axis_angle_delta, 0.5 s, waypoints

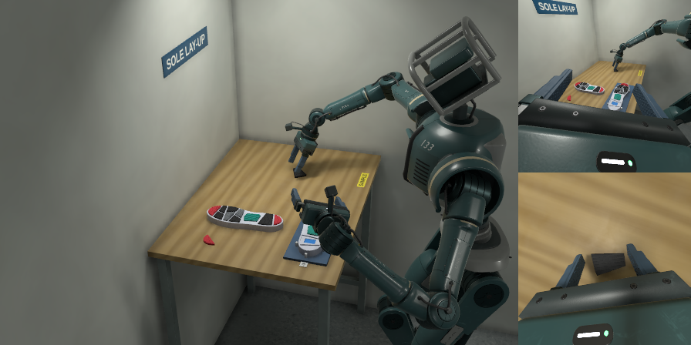R 481 -528 42, 41 12 -90, 27 -96 0, 77. L 427 207 341, 18 -98 -7, -94 -15 -31, 110. Base. Camera 484 1578 1179, 6 -87 -49, -100 -5 -4

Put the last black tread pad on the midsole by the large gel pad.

right position: 0.1 -0.2 -2.3; rotation: 0.46 -0.81 0.35 0.5
left position: 0.0 0.0 0.0
